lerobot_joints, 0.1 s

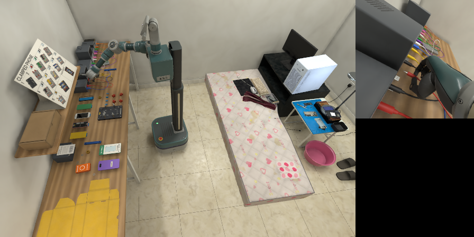R joints 84 31 -120 58 -120 81 -40, 656 -360 24, 16 -16 -97, -10 -98 15, 0, tips 18 36 106, 19 55 108, 7 46 62, -10 44 55, -22 42 50. Torso joints 704. Base. Camera 192 1244 1305, -14 -59 -80, -97 24 -1
{"j1.pos": 83.6, "j2.pos": 30.5, "j3.pos": -120.4, "j4.pos": 58.3, "j5.pos": -119.7, "j6.pos": 81.4, "j7.pos": -40.1, "grip.pos": 0, "thumb_x.pos": 18.1, "thumb_y.pos": 36.2, "thumb_z.pos": 105.8, "index_x.pos": 18.6, "index_y.pos": 55.1, "index_z.pos": 108.0, "middle_x.pos": 6.8, "middle_y.pos": 45.8, "middle_z.pos": 61.9, "ring_x.pos": -9.9, "ring_y.pos": 43.7, "ring_z.pos": 55.4, "little_x.pos": -22.2, "little_y.pos": 41.6, "little_z.pos": 50.3, "t1.pos": 704.2, "forward.pos": 0.0, "left.pos": 0.0, "turn_left.pos": 0.0}

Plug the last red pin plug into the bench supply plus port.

{"j1.pos": 83.1, "j2.pos": 29.0, "j3.pos": -120.4, "j4.pos": 55.2, "j5.pos": -119.5, "j6.pos": 81.2, "j7.pos": -41.6, "grip.pos": 1, "thumb_x.pos": 19.6, "thumb_y.pos": 48.9, "thumb_z.pos": 98.7, "index_x.pos": 21.9, "index_y.pos": 42.2, "index_z.pos": 99.9, "middle_x.pos": 6.8, "middle_y.pos": 45.8, "middle_z.pos": 62.0, "ring_x.pos": -10.0, "ring_y.pos": 43.7, "ring_z.pos": 54.8, "little_x.pos": -21.8, "little_y.pos": 41.6, "little_z.pos": 50.4, "t1.pos": 704.2, "forward.pos": 0.1, "left.pos": 0.0, "turn_left.pos": 0.0}
